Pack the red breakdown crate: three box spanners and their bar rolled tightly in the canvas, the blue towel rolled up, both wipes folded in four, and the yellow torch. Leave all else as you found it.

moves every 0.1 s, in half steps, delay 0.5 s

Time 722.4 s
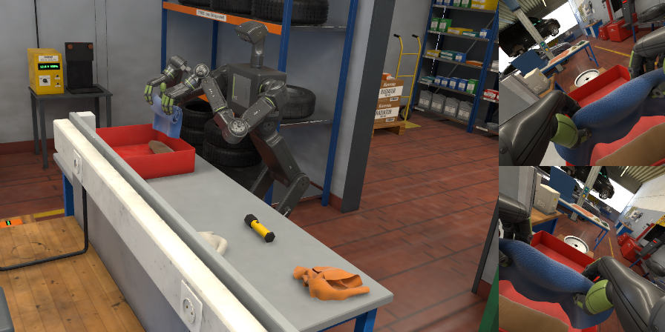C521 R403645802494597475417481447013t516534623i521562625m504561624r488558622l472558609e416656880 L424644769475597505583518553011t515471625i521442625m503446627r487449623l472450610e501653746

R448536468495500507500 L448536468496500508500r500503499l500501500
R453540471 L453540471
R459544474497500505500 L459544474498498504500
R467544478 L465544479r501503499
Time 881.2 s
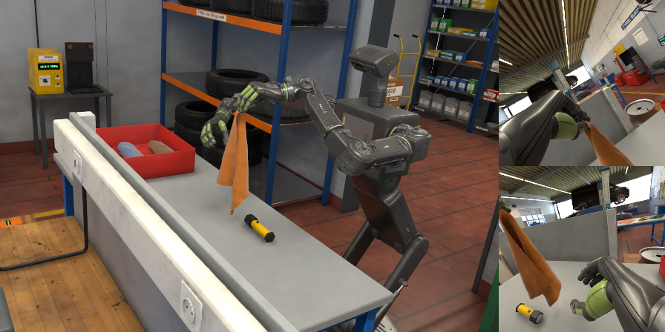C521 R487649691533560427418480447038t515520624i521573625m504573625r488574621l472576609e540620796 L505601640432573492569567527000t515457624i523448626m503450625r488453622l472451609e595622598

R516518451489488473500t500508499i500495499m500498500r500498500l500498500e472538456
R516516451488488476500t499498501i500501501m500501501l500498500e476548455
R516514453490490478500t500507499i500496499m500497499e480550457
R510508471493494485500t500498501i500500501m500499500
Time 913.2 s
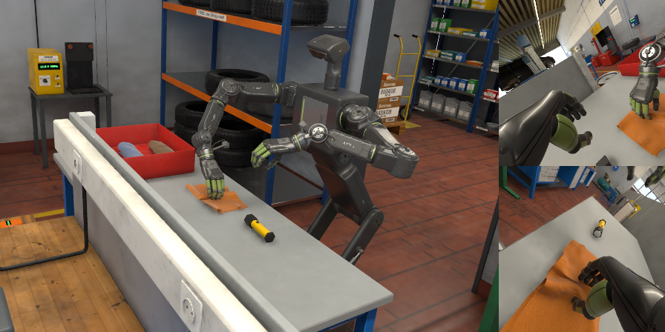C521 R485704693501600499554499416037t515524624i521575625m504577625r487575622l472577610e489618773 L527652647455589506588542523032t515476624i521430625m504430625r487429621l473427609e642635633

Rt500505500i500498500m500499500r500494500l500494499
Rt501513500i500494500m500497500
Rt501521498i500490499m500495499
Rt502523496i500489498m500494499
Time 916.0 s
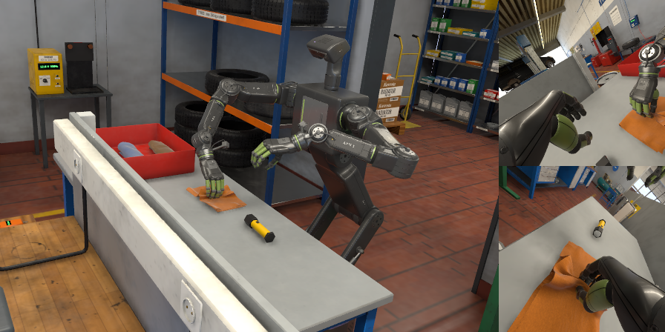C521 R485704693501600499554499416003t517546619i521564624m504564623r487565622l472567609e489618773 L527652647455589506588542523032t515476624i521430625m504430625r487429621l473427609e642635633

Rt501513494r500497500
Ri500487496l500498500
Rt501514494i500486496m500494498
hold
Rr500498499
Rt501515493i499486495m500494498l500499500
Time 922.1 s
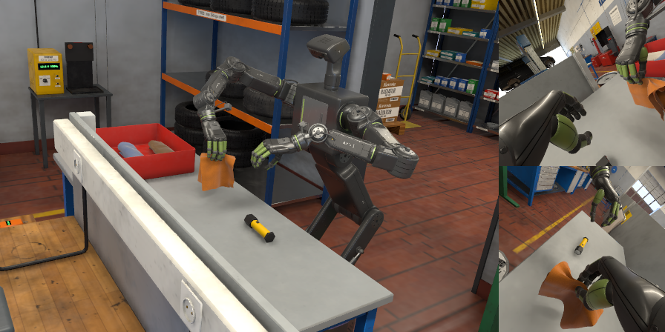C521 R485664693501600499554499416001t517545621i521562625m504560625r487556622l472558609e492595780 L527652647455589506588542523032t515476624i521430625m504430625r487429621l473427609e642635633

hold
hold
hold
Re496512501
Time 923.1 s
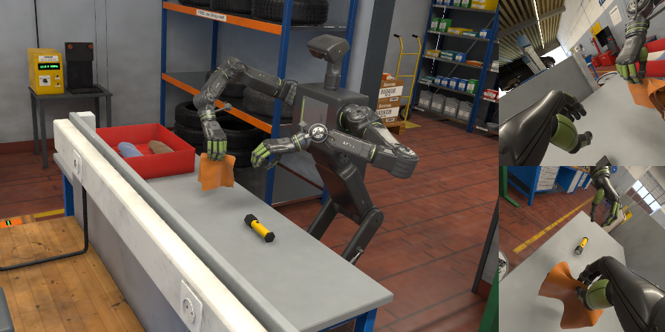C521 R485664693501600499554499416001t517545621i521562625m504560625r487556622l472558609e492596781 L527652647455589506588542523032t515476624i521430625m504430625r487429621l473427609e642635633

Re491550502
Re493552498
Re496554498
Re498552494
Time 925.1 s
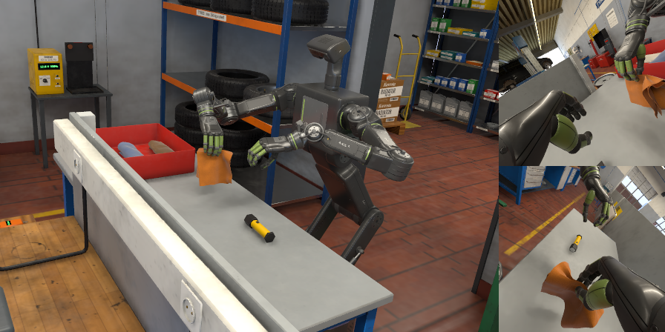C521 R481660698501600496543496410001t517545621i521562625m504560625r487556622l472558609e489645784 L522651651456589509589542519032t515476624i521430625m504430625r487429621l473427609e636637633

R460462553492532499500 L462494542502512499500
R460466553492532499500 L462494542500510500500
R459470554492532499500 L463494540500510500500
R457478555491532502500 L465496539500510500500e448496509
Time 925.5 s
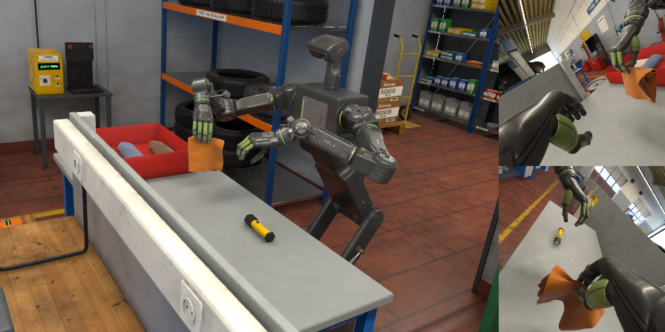C521 R473653707501599489522490403001t516545621i521562625m504560625r487556622l472558609e487644797 L514651659457589512590542513032t515476624i521430625m504430625r487429621l473427609e624641632

R455480555491530505500e512532521 L465496539500510500500
R454488558493530503500e516558487 L465496536500510500500
R453496559493530503500e519560485 L467496535502510499500
R451500560494530505500e518548493 L468498534502510499500
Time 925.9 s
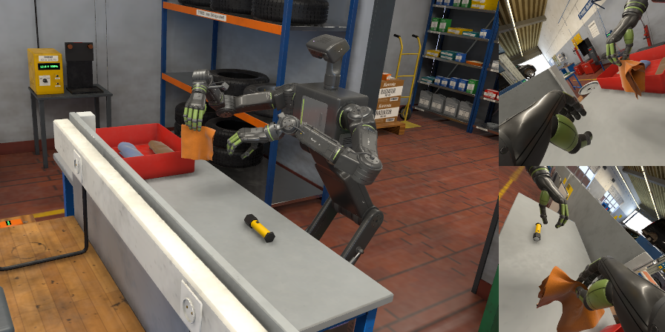C521 R463644720498598482494482402001t516545621i521562625m504560625r487556622l472557609e487643809 L504650669459590517591541504032t515476624i521430625m504430625r487429621l473427609e612643633

R451500563494530505500e516538497 L467498535500510500500
R452498562494530505500e514530501 L467498535500508500500
R452498562494530505500e511524501 L468496536500508500500
R453498559494530505500e511522501 L468498534500510500500
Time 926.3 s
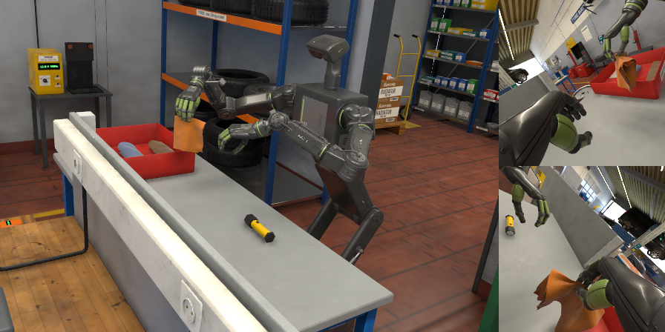C521 R452640732491597476471475408001t516545621i521562625m504560625r487556622l472557609e489649814 L496649677461590520591540497032t515476624i521430625m504430625r487429621l473427609e601643636

R453498559494528505500e510520500 L468498534500510500500
R453496559495528507500e509516498 L468498534500508500500
R453498559495530507500t503518492e509516495 L468498534502508499500
R453496559492530506500e508514494 L467496532502510499500
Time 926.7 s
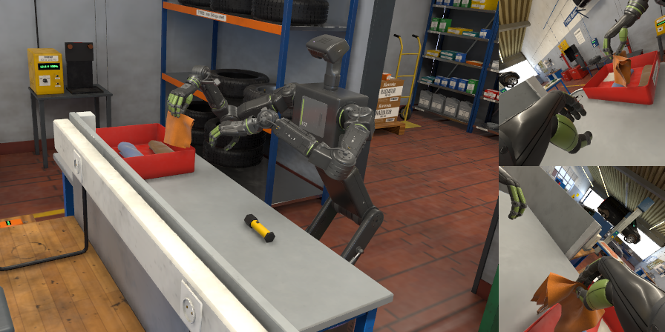C521 R440640745482595474452468418001t515545621i522562625m504560625r487556622l472557609e493658814 L488649685464590524592539490032t515476624i521430625m504430625r487429621l473427609e591642639

R453498559492530506500e505512493 L468496534500510500500
R451496558494530505500t503518491m500492497e502508490 L468498534500508500500
R451496558494530505500e501506486 L468498534500508500500
R462496549495526507500e501504486 L473496527500508500500
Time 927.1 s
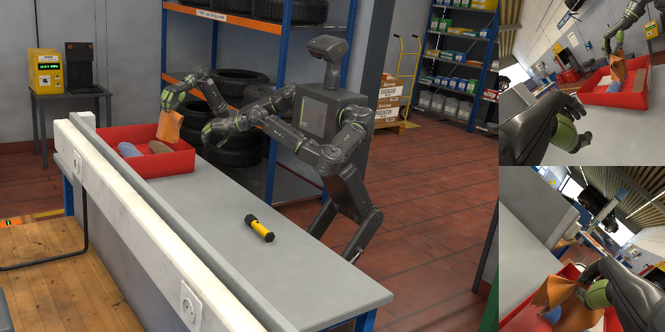C521 R429640759472593474437462432000t515545621i522561625m504560625r487556622l472557609e495662815 L480649693466590526591539484032t515476624i521430625m504430625r487429621l473427609e582642644

R483498524i499484495 L489498514
L500498503
R504494499r501498499
R504494499t503519491i498484494l500499500
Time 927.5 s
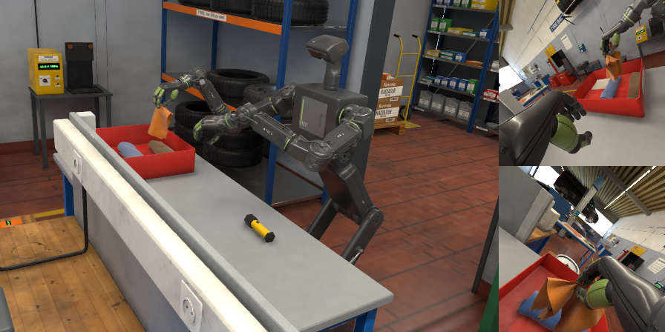C521 R417640772463590476425456450000t515545621i522561625m504560625r487556622l472557609e496664813 L472649701469591529590537477032t515476624i521430625m504430625r487429621l473427609e573640650

Rm501492497
hold
R503496497 L504498499
R505494496t504520490m500492497r500498500 L506498498
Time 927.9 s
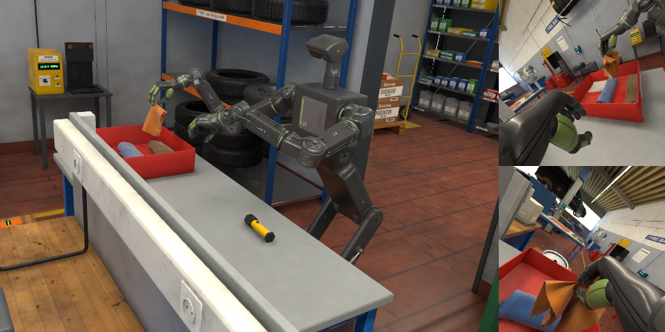C521 R411640779458588479421453460000t515545622i522561626m504560625r487556622l472557609e497665812 L468649704471591530589537474032t515476624i521430625m504430625r487429621l473427609e569639653

hold
hold
hold
hold
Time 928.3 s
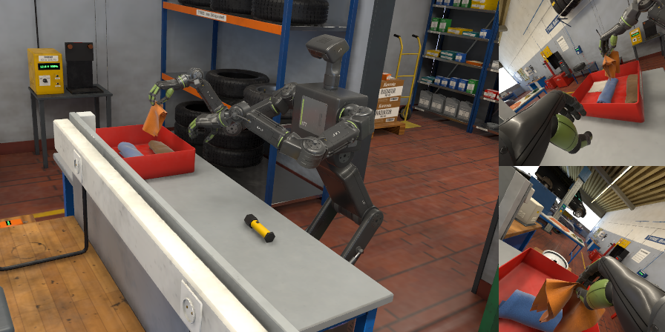C521 R411639779458588479421453460000t514545622i521560626m504560625r488556622l472556609e497665812 L468649704471591530589537474032t515476624i521430625m504430625r487429621l473427609e569639653

Rl500499500 B500497503
B501489512
B503478524
L498498504 B506467536
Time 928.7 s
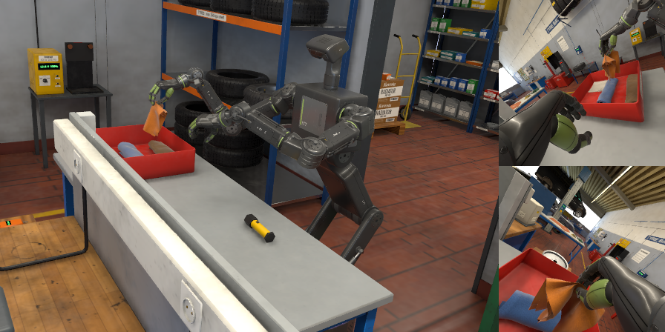C521 R412639778458588479421453460000t514545622i521560626m504559625r488555622l472556609e497665812 L469649704471591530589537474032t515476624i521430625m504430625r487429621l473427609e569640653

B507458545
B508452552
B509448556
B510448557
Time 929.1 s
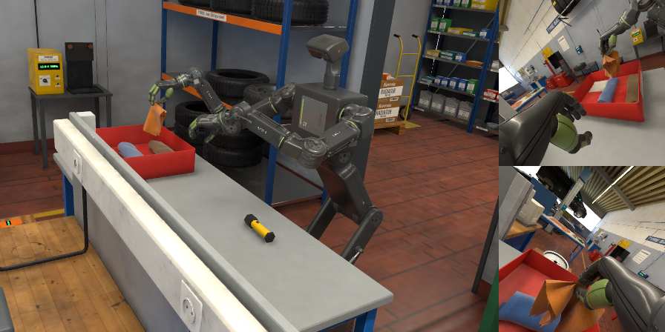C521 R411639776458588479422453458000t514545622i521560626m504559625r488555622l472556609e495665812 L469649703470591530589538476032t515476624i521430625m504430625r487429621l473427609e570640654

B510450555
B508455550
B506462542
R510494500 B505470533
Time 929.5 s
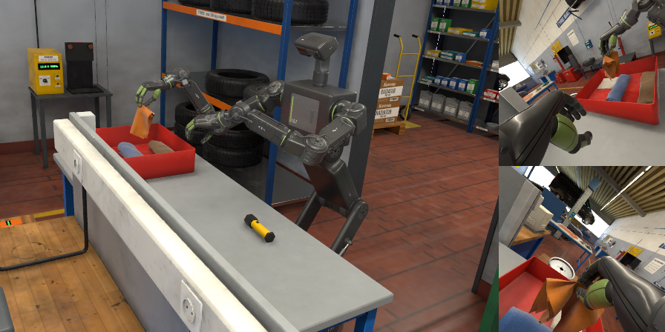C521 R398639764462588473428453449000t515545622i521560626m504559625r488555622l472555609e477665810 L465649699467591526592537488032t515476624i521430625m504430625r487429621l473427609e572639664

B503481521
hold
hold
hold
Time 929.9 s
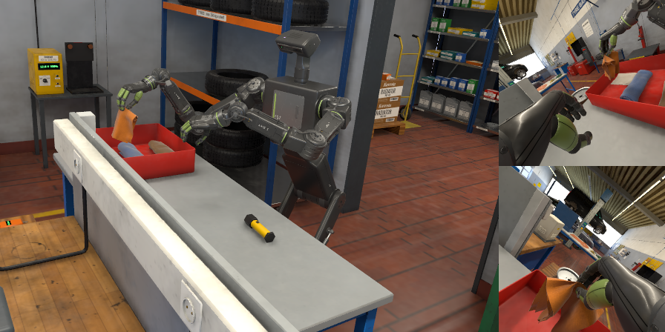C521 R383639746467588467437453438000t515545622i521560626m504559625r488555622l472555609e455665804 L461649693463591519593537503032t515476624i521430625m504430625r487429621l473427609e573640676

hold
hold
R495502504499502498500
R500498503
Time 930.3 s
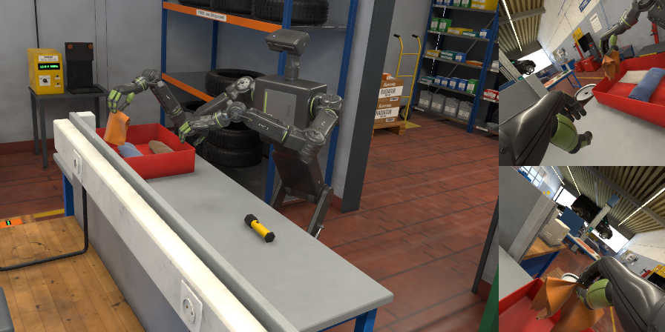C521 R379639738469588465442453433000t515545622i521560626m504559625r488555622l472555609e446665800 L459649691462591517592537509032t515476624i521430625m504430625r487429621l473427609e573640681

hold
hold
hold
hold
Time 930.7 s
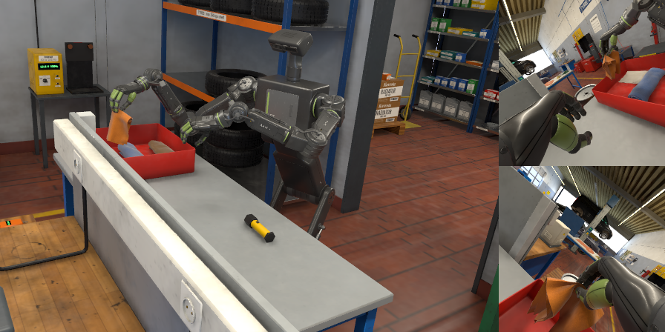C521 R380639738469588465442453433000t515545622i521560626m504559625r488555622l472555609e446665801 L461649690461591517592537509032t515476624i521430625m504430625r487429621l473427609e573640680

hold
hold
hold
hold
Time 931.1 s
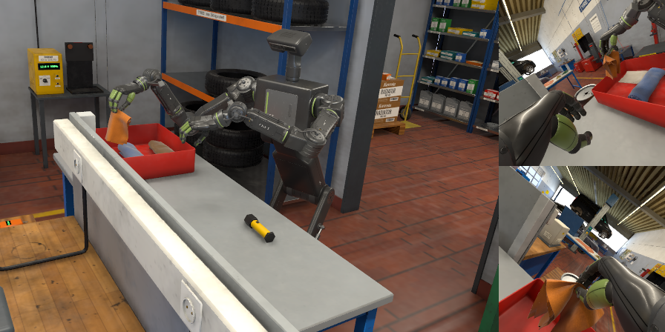C521 R380639738469588465441453434000t515545622i521560626m504559625r488555622l472555609e446665801 L460649690462591517592537509032t515476624i521430625m504430625r487429621l473427609e573639681

hold
hold
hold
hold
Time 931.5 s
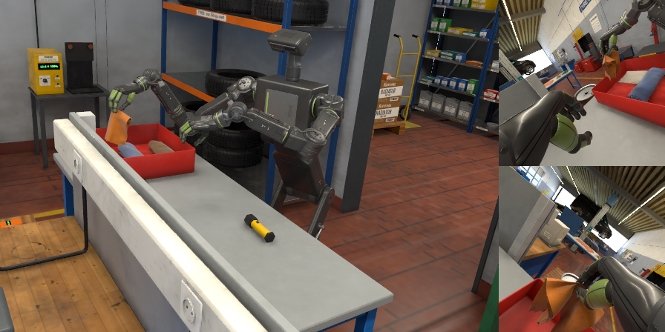C521 R380639738469588465441453434000t515545622i521560626m504559625r488555622l472555609e446665801 L460649690462591517592537509032t515476624i521430625m504430625r487429621l473427609e573640681

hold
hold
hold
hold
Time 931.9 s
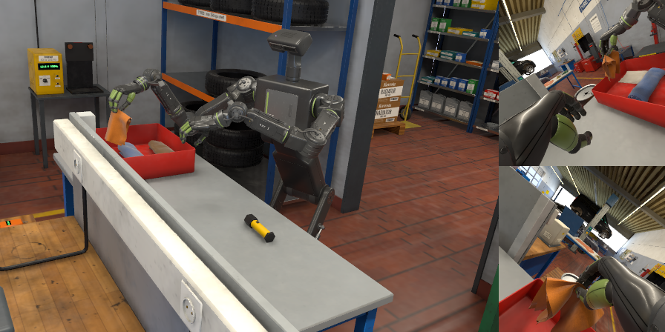C521 R380639738469588465441453434000t515545622i521560626m504559625r488555622l472555609e446665801 L460649690462591517592537509032t515476624i521430625m504430625r487429621l473427609e573640681

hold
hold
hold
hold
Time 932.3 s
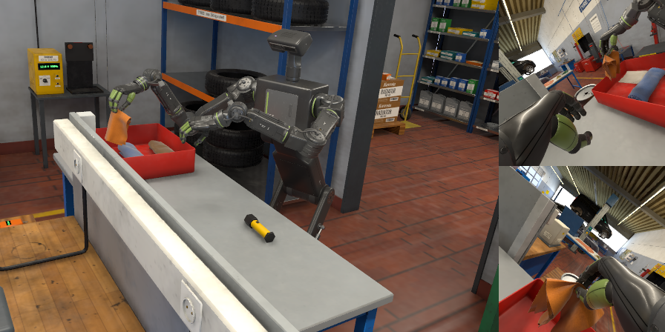C521 R380639738469588465441453434000t515545622i521560626m504559625r488555622l472555609e446665801 L460649690462591517592537509032t515476624i521430625m504430625r487429621l473427609e573640681

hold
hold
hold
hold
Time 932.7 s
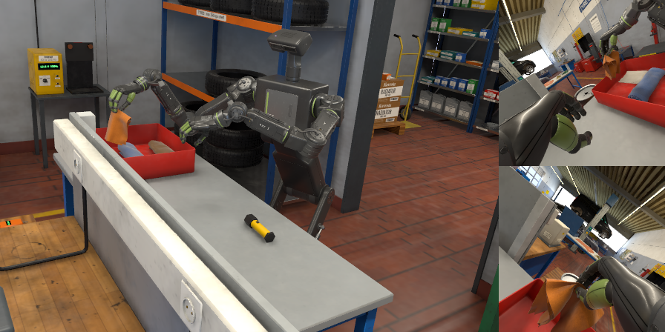C521 R380639738469588465441453434000t515545622i521560626m504559625r488555622l472555609e446665801 L460649690462591517592537509032t515476624i521430625m504430625r487429621l473427609e573640681

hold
R487498490497500503500
R468500480494498505500
R461502475494498505500
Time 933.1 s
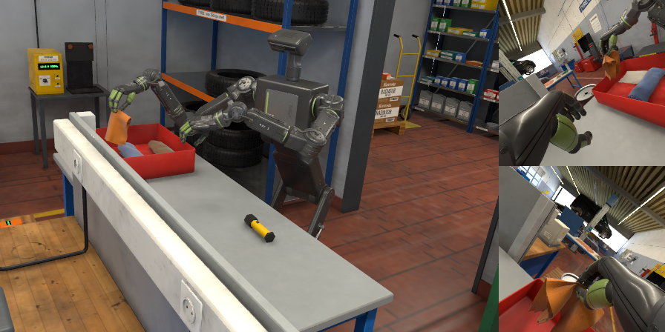C521 R380639738469588465441453434000t515545622i521560626m504559625r488555622l472555609e446665801 L460649690462591517592537509032t515476624i521430625m504430625r487429621l473427609e573640681

R463502473495498507500
R463500473494498508500
R463500473492498506500
R464498475492498506500
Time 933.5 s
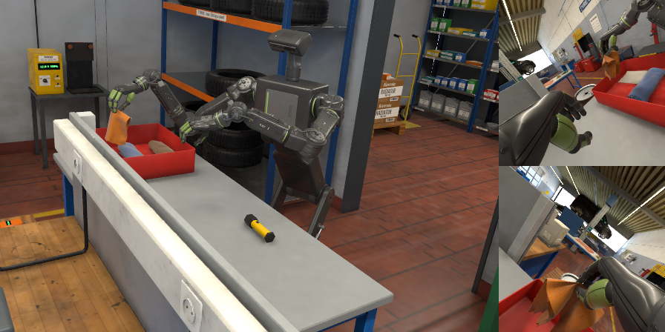C521 R378639737468588464442452434000t515545622i521560626m504559625r488555622l472555609e446665800 L460649690462591517592537509032t515476624i521430625m504430625r487429621l473427609e573640681

R464500475492500506500
R463500476494500508500
R463500476494498508500
R464500475492498506500
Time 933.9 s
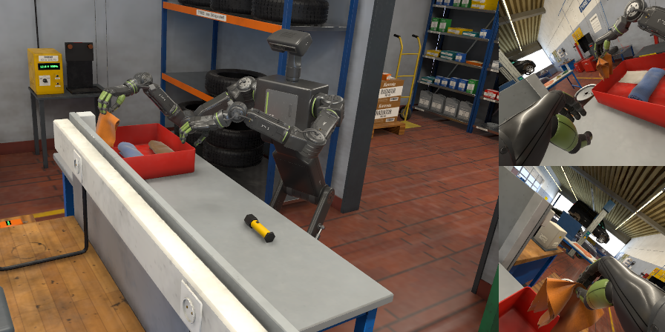C521 R369640731466585460445447436000t515545622i521560626m504559625r488555622l472555609e445662797 L460649690462591517592537509032t515476624i521430625m504430625r487429621l473427609e573640681

R464500475492498506500
R465502477494498508500
R471506480495500507500
R479512484494500505500
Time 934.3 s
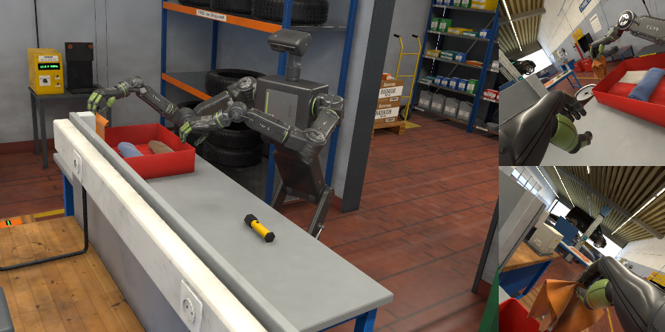C521 R360641725463581455448441438000t515545622i521560626m504559625r488555622l472555609e444657793 L460649690462591517592537509032t515476624i521430625m504430625r487429621l473427609e573640681

R484518487492500506500
R491524492492500506500
R496528495494500505500
R500532500494500505500
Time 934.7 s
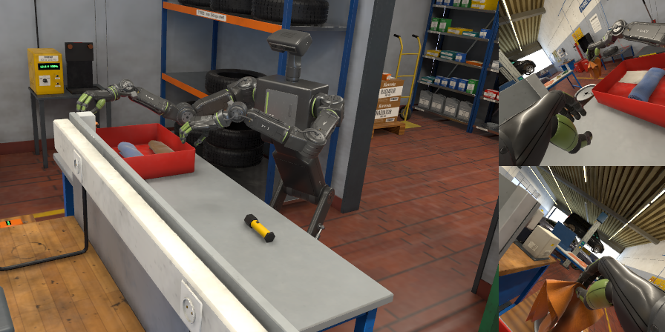C521 R350642720460577450452436440000t515545622i521560626m504559625r488555622l472555609e442650789 L460649690462591517592537509032t515476624i521430625m504430625r487429621l473427609e573639681

R501534502494500505500
R504536502494500505500
R506534501494500505500
R506520501
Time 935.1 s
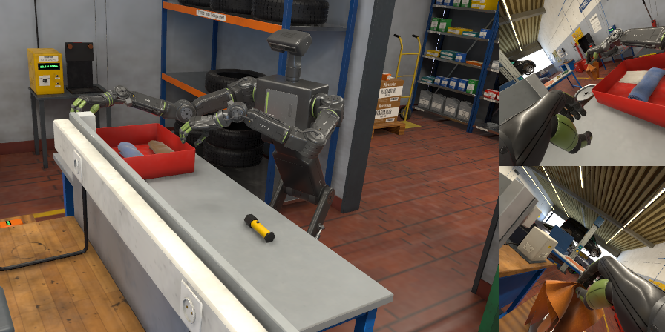C521 R346646716457572446455431443000t515545622i521560626m504559625r488555622l472555609e442647787 L460649690462591517592537509032t515476624i521430625m504430625r487429621l473427609e573640680

hold
hold
hold
hold
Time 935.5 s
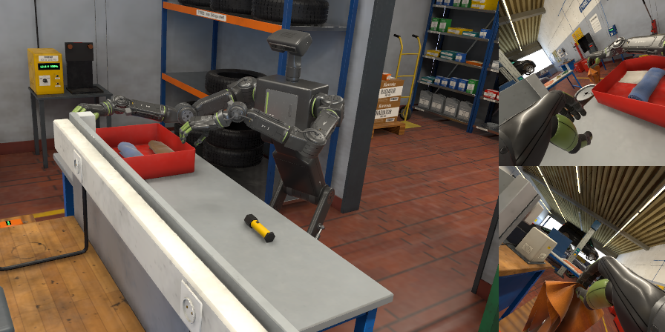C521 R345654716455568443457427447000t515545622i521560626m504559625r488555622l472555609e443651787 L460649690462591517592537509032t515476624i521430625m504430625r487429621l473427609e573639680

R507494502
hold
hold
hold
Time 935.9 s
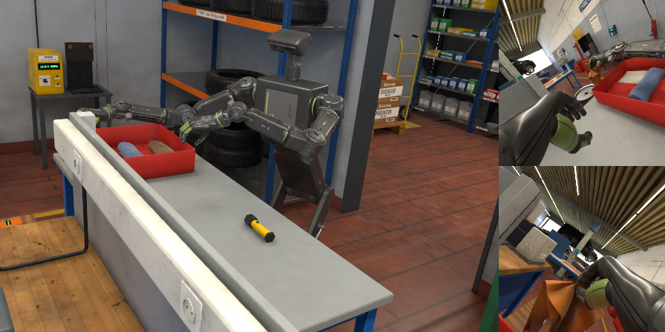C521 R345657716454567442458426448000t515545622i521560626m504559625r488555622l472555609e444652787 L460649690462591517592537509032t515476624i521430625m504430625r487429621l473427609e573639680

hold
hold
R506494501e493496513
Re487494526
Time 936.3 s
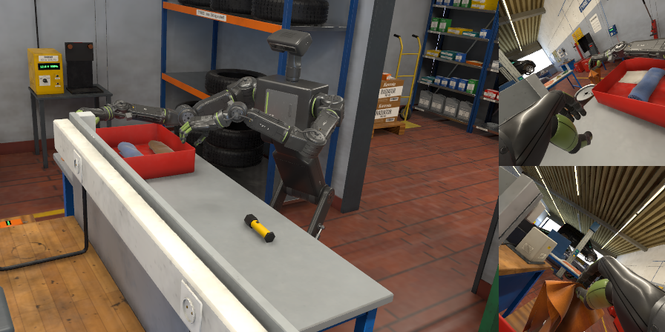C521 R345657716454567442458426448000t515545622i521560626m504559625r488555622l472555609e444652787 L460649690462591517592537509032t515476624i521430625m504430625r487429621l473427609e573639680

R504496505e486490527
Re487488526
Re488488523
Re488486520
R506492501e488482517
Re490480516
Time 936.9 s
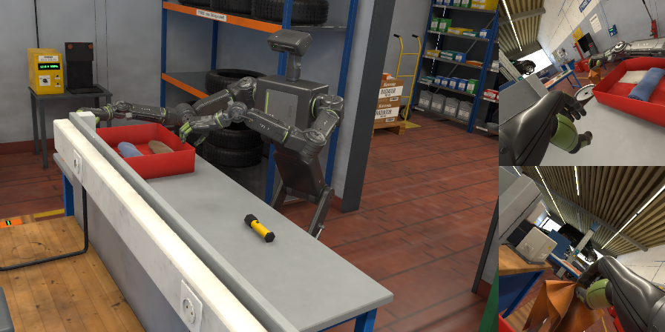C521 R345657716454567442458426447000t515545622i521560626m504559625r488555622l472555609e443652790 L460649690462591517592537509032t515476624i521430625m504430625r487429621l473427609e573640681

Re493482513
Re493482511
R507494502e492482509
Re494482508
